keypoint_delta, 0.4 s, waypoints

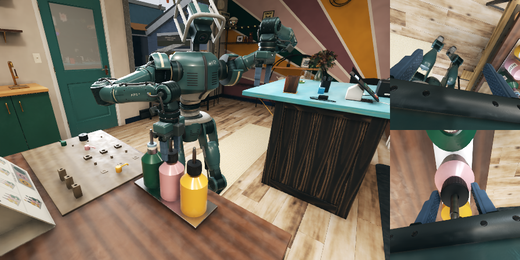R -77 322 571, 1 100 1, 51 -1 86, 57. L 289 113 827, 0 100 0, -61 0 -80, 110. Base. Camera 1307, 1 38 92, 100 -2 0

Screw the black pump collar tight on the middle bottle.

R500500500505500508495500492 L500500500 B500500500
